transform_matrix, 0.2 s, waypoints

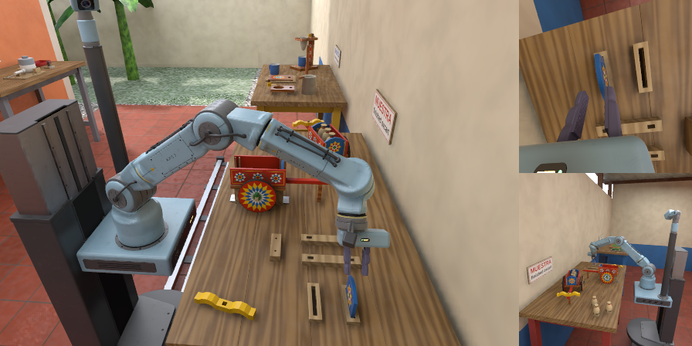R 670 -271 94, 1 -46 -89, -100 0 -1, 26. Base. Camera 520 -808 637, -8 86 -50, 100 8 -1
matrix: -0.006 -1.000 0.007 0.670 -0.887 0.002 -0.463 -0.271 0.463 -0.008 -0.886 0.094; gripper: 0.026
base: 0.000 0.000 0.000

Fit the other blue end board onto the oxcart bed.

matrix: -0.006 -1.000 0.005 0.670 -0.887 0.003 -0.462 -0.279 0.462 -0.008 -0.887 0.078
